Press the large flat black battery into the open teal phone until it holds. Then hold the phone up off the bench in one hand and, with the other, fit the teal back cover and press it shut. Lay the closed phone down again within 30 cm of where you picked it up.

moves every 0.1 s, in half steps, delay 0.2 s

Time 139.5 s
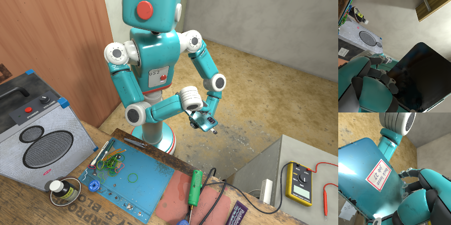C554 R538636346500600494582503557047t511493581i512571579m504530542r494528537l485528534e481628340 L540638342503400493585499553060t511518577i515422578m504475570r493475571l483439571e562638395

R497494503 L497508503
L498516501
R496494499e495490489 L498522501
R488496493500504500500e486490485 L498526501
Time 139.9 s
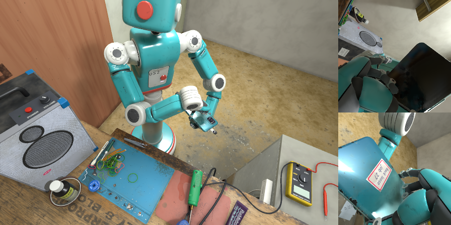C554 R538635346500600494582503556047t511494581i512572579m504530542r494528537l485528534e481628340 L540639342502400493585499553060t511518577i515422578m504475570r493475571l483439571e561639394

R480496487500510500500e475494484 L496526501
R465498478502516499500e459494480 L496522501
R454496469502522499500e446494477 L497516503
R441498458502528499500e437500482 L497512503
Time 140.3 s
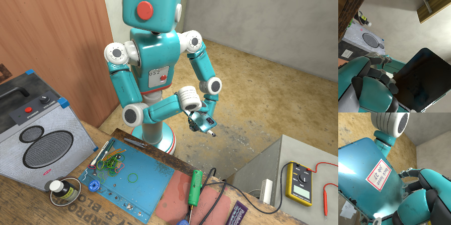C554 R535635344500600495585503553047t511494581i512572579m504530542r494528537l485528534e475627336 L540645342502400493585499553060t511518577i515422578m504475570r493475571l483439571e556642391

R433500450500532500500 L497508503
R431506442500536500500
R436514438502536501500 L499498502
R443524434502536501500
